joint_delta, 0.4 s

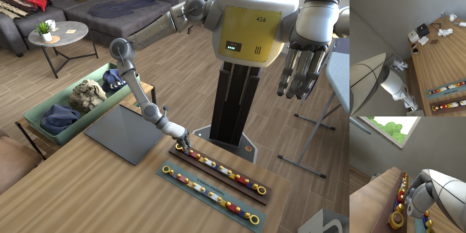R joints 35 61 -80 101 -20 19 66, 478 -129 67, 6 42 -90, 21 88 43, 0, tips 22 47 87, 19 49 133, 6 47 80, -10 43 71. L joints 100 63 -58 123 83 -96 81, 580 128 582, 0 0 -100, -100 0 0, 104, tips 9 10 133, 25 -112 135, 6 -113 135, -11 -113 131. Torso joints 774. Base. Camera 1056 45 863, -66 -27 -71, -37 93 -1

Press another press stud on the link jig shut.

R497479498484499495494500t500500500i499503501m500500500r500501501 L500500500501500500500500 B500500500
